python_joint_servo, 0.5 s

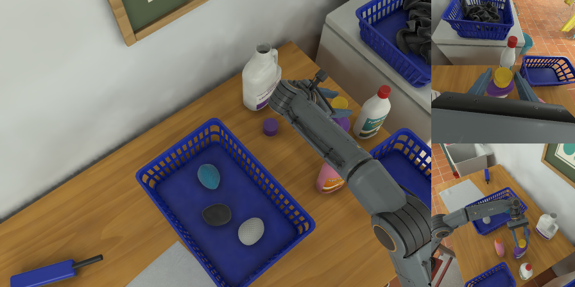R joints -41 40 61 -48 88 102, 735 307 257, 42 -62 -67, -82 -57 1, 65. Torso joints 499. Camera 3 482 1393, 43 14 -89, 17 -98 -8
arm.servo_j([-0.723, 0.690, 1.068, -0.834, 1.537, 1.780])
arm.gripper.move(0.065)
torso.move(0.499)

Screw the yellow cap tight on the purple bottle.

arm.servo_j([-0.720, 0.535, 1.322, -0.881, 1.263, 1.677])
